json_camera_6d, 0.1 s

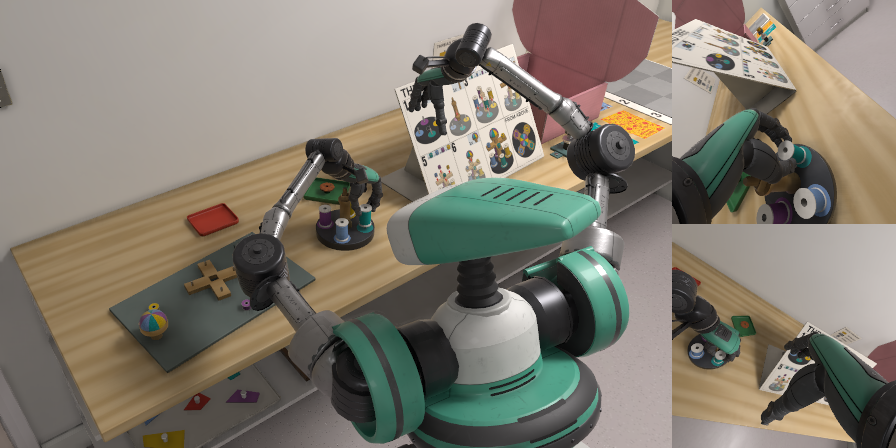R 197 -228 1349, 1 80 61, -42 -55 72, 96, tips 15 -12 123, 21 106 124, 4 106 125, -13 107 122, -28 104 102. L 70 -38 1505, 2 80 60, -78 40 -49, 22, tips 15 -27 124, 24 -64 125, 6 -64 125, -10 -43 56, -22 -42 51. Base. Camera 960, -1 -80 -61
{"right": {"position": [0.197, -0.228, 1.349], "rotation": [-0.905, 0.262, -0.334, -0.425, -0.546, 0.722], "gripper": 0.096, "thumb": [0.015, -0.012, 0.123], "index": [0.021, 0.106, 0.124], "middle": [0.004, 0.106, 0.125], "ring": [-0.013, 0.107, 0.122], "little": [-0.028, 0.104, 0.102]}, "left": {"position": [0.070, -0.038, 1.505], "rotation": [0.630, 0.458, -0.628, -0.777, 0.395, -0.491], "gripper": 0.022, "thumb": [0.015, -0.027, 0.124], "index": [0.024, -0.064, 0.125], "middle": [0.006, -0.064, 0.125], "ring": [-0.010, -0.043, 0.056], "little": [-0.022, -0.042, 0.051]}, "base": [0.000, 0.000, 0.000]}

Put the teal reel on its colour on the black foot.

{"right": {"position": [0.198, -0.228, 1.349], "rotation": [-0.905, 0.262, -0.334, -0.425, -0.546, 0.722], "gripper": 0.096, "thumb": [0.015, -0.012, 0.123], "index": [0.021, 0.106, 0.124], "middle": [0.004, 0.106, 0.125], "ring": [-0.013, 0.107, 0.122], "little": [-0.028, 0.104, 0.102]}, "left": {"position": [0.070, -0.033, 1.508], "rotation": [0.630, 0.458, -0.627, -0.777, 0.395, -0.491], "gripper": 0.007, "thumb": [0.017, -0.045, 0.119], "index": [0.023, -0.055, 0.123], "middle": [0.006, -0.057, 0.123], "ring": [-0.010, -0.043, 0.056], "little": [-0.021, -0.041, 0.051]}, "base": [0.000, 0.000, 0.000]}
